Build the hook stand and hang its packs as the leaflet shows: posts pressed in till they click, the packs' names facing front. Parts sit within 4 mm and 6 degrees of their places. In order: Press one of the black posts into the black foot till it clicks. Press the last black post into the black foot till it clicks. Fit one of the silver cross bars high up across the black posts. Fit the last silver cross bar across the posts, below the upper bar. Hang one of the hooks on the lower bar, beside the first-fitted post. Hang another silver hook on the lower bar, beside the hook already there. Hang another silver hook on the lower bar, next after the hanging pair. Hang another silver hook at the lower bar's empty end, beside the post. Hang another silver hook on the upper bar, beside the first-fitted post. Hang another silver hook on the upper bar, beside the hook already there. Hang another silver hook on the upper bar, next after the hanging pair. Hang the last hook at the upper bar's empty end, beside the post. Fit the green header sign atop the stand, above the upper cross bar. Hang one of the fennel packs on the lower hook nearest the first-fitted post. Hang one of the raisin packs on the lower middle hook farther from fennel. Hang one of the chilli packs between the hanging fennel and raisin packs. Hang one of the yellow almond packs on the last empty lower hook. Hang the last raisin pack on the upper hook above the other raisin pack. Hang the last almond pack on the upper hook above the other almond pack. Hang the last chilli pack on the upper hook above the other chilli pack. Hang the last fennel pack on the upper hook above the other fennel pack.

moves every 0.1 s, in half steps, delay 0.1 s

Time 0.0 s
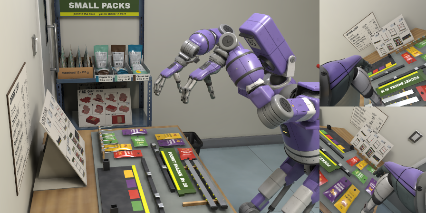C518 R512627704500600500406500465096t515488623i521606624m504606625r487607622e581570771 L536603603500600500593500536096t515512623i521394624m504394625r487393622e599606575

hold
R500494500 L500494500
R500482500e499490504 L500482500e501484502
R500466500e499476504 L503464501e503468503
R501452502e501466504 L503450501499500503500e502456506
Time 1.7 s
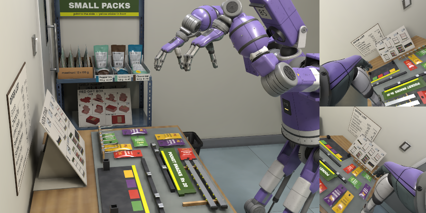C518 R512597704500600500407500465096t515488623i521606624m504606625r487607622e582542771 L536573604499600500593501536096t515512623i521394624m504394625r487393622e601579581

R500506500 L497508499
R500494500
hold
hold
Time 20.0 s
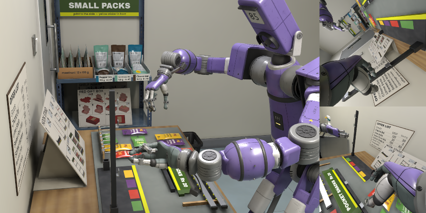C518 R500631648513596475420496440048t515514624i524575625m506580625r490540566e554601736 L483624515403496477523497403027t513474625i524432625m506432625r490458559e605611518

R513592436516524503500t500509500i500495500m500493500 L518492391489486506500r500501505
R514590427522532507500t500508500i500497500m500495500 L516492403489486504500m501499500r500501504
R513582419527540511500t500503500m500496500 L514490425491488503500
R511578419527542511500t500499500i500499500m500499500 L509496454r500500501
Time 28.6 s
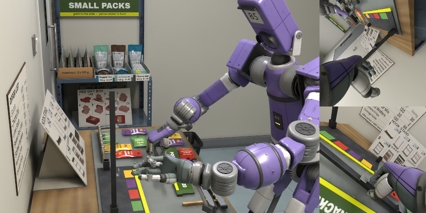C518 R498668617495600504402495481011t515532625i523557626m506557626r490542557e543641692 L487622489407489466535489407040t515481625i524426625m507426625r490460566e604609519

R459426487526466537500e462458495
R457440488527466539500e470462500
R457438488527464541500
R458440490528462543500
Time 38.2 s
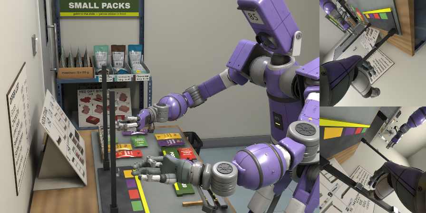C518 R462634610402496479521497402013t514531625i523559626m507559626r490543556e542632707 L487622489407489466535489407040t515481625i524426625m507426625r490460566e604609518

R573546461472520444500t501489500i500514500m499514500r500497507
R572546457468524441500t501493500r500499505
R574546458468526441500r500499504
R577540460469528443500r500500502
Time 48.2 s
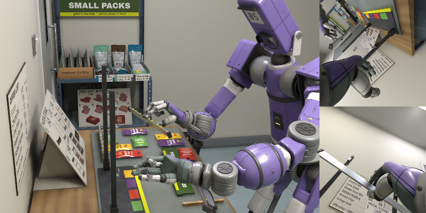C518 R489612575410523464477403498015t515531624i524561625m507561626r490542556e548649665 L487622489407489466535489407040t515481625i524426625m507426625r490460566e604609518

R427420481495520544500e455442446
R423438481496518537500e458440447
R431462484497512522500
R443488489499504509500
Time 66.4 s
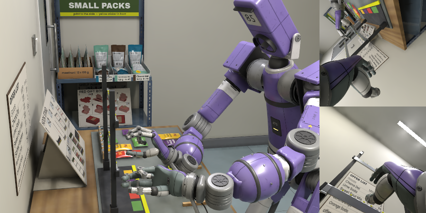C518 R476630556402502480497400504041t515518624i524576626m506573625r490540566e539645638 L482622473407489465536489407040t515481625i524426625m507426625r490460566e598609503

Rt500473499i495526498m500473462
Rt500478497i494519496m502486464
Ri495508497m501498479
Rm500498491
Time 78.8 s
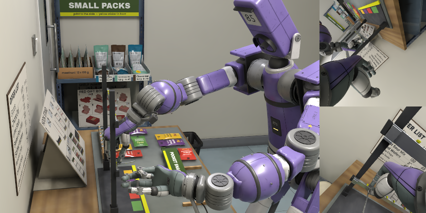C518 R466636540496600500402496482000t515537624i516558625m507545563r490543556e526599612 L482622473407489465536489407040t515481625i524426625m507426625r490460566e598609503

hold
hold
hold
hold
Rt501506498i501495498
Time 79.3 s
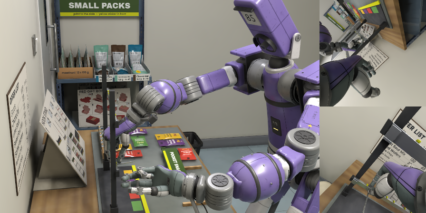C518 R466636540496600500402496483000t515537624i516558625m507545563r490543556e526599612 L482622473407489465536489407040t515481625i524426625m507426625r490460566e598608503

Rt500501500i500499500
Rt500499500i500501500
Rt500498500i500502500
Rt500498500i500502500
Rt500497500i499503500
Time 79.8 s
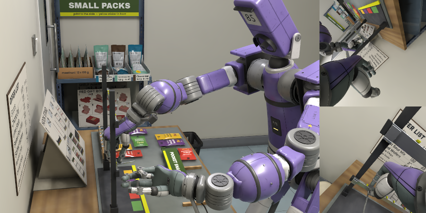C518 R466636540496600500402496483002t515535624i516560625m507545563r490543556e526599612 L482622473407489465536489407040t515481625i524426625m507426625r490460566e598608503

Rt500493500i499505500m500499504r500498504
Rr500497506
Rm500499508r500498508
Rm500500505
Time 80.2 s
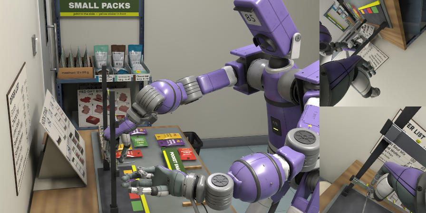C518 R466636540496600500402496483011t515529624i515565625m507544566r490541560e526599612 L482622473407489465536489407040t515481625i524426625m507426625r490460566e598608503

R500492500498500507500m500500504r500500504
R503480501497500520500m500500502
R521472505494500532500m499500502
R551476512492500537500m499500502r500500501e473534556
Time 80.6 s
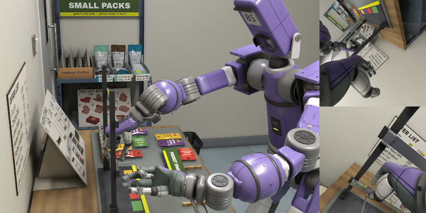C518 R466633540487599498402486483012t515528624i515566625m507543571r490540565e524600614 L482622473407489465536489407040t515481625i524426625m507426625r490460566e598608503

R570482535489500536500m500500502
R572488570487502528500m500500502
R552490603486502520500
R522494622486502509500e477530625
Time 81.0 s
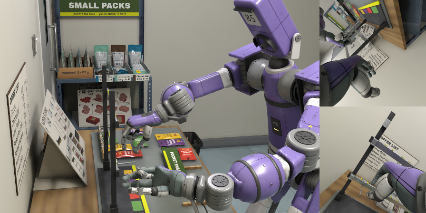C518 R479629550463592490409462485012t515528624i515566625m506543574r490540566e519609630 L482622472407489465536489407040t515481625i524426625m507426625r490460566e598609503

R500498632486504503500e483518636
R490502631489504500500e494512638
R481508630492502496500e507506638
R472512629495500493500e516496641
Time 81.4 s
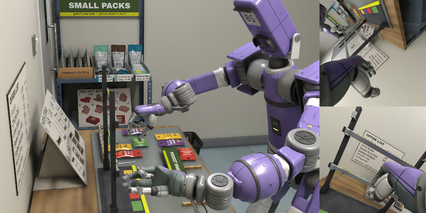C518 R479629576460590482410458491012t515528624i515566625m506543574r490540566e516614657 L482622473407489465536489407040t515481625i524426625m507426625r490460566e598609503

R464520624499500492500e526488631
R458524619500500489500e533480622
R450528616503498486500e537472610
R441534615505498485500e538468595
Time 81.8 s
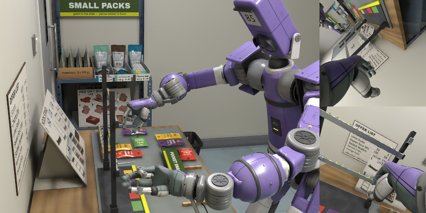C518 R472633602466592481407464491012t515528624i515566625m506543574r490540566e521612685 L482622473407489465536489407040t515481625i524426625m507426625r490460566e598609503

R435538604507498485500e532470571
R431542597511496483500
R422546596514496480500
R419548588516496479500
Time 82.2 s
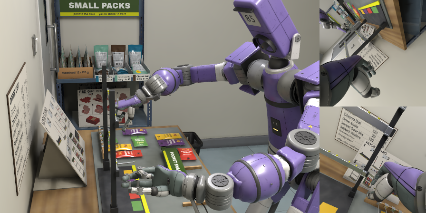C518 R459641624478597486404476486012t515528624i515566625m506543574r490540566e528606701 L482622473407489465536489407040t515481625i524426625m507426625r490460566e598609502

R419556582518494479500
R423566570518494479500
R443570548512496485500
R467572527508498493500
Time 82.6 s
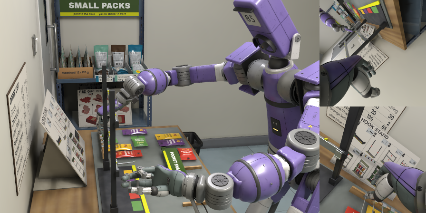C518 R443654641494600497402493481012t515528624i515566625m506543574r490540566e527606699 L482622473407489465536489407040t515481625i524426625m507426625r490460566e598609502

R491554510504500499500
R498528501
R500506500
hold
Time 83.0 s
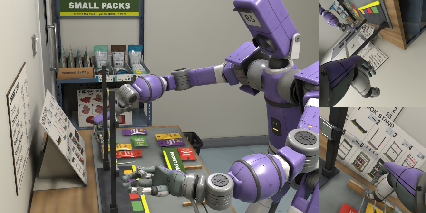C518 R441663643496600499402496480012t515528624i515566625m506543574r490540566e526609695 L482622473407489465536489407040t515481625i524426625m507426625r490460566e598609502

hold
hold
R500516500
R498530501e498504494
R500534500
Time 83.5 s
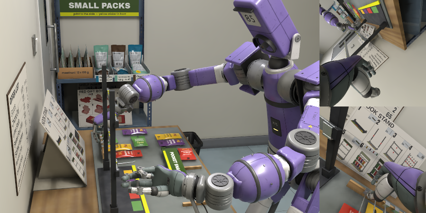C518 R441664643495600499402495480012t515528624i515566625m506543574r490540566e526610695 L482622473407489465536489407040t515481625i524426625m507426625r490460566e598609502

R500522500
R502514499
R500504500
hold
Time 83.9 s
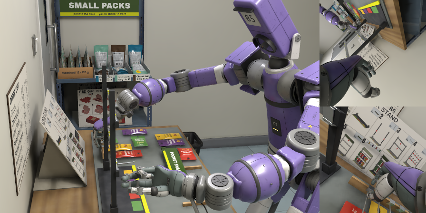C518 R441669643496600499402495480012t515528624i515566625m506543574r490540566e526611694 L482622473407489465536489407040t515481625i524426625m507426625r490460566e598609502

hold
Rt500505500i500496500
hold
Rt500505500i500496500
Rt500505500i501495500
Rt500504500
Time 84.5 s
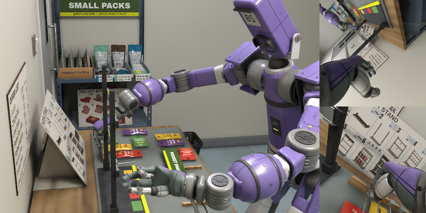C518 R441669643496600499402495480005t515532624i515562625m506543574r490540566e526611694 L482622473407489465536489407040t515481625i524426625m507426625r490460566e598609502

Rt500505500i501495500
Rt500500499i500495500
Rt500502499i500498499
Rt500507498i500495498m500500499r500500499
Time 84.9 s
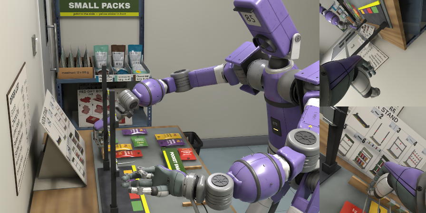C518 R441669643496600499402495480001t515535625i516558626m506543574r490540566e526611694 L482622473407489465536489407040t515481625i524426625m507426625r490460566e598609502

Rt501512497i502491497m500500497r500500497
Rt501513496i502490496
Ri502489496m500500497r500500497
Rm500500497r500500497
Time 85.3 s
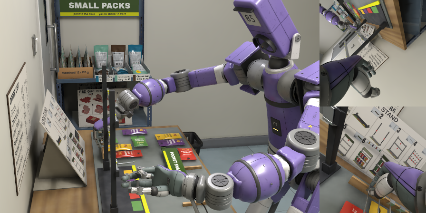C518 R441669643496600499402495480000t515537624i516558625m506544572r490541564e526611694 L482622473407489465536489407040t515481625i524426625m507426625r490460566e598609502

Rm500500497
Rm500500497r500500497
hold
Rm500500497r500501497
hold
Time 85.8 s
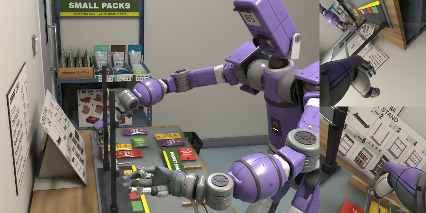C518 R441669643496600499402495480000t515537624i516558625m506544568r490541559e526611694 L482622473407489465536489407040t515481625i524426625m507426625r490460566e598609502

hold
Rm500500497r500501498
hold
hold
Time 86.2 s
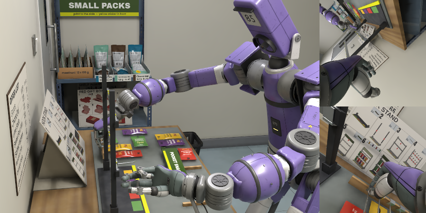C518 R441669643496600499402495480000t515537624i516558625m506544564r490542557e526611694 L482622473407489465536489407040t515481625i524426625m507426625r490460566e598609502

R500486500m500501499r500501499
R502464499
R512448492499496504500
R528442477498492513500
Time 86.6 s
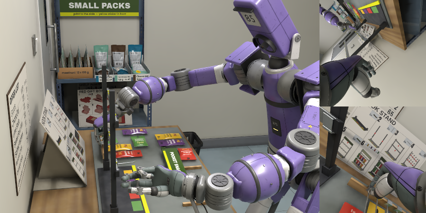C518 R441665643495600499402495480000t515537624i516558625m506545563r490543555e526610695 L482622473407489465536489407040t515481625i524426625m507426625r490460566e598609502

R548448457499488526500
R568458435496484537500
R579466419495484540500
R580466410495484538500
